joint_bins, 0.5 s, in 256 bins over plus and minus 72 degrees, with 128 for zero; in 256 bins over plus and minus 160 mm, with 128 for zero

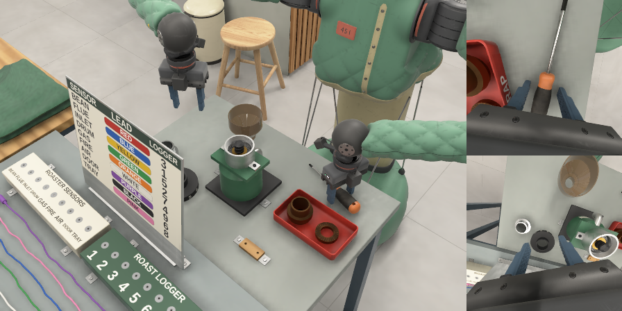R joints 112 55 -99 117 105 -92 40, 669 -247 222, 0 0 -100, -36 93 0, 56. L joints 105 48 -115 130 -91 73 -37, 574 157 14, 0 0 -100, -89 45 0, 54. Torso joints 514. Camera 1343 394 989, -55 -42 -72, -56 83 -5

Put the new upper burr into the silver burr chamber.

127 128 128 128 127 128 128 131 129 129 128 128 129 129 128 125 128
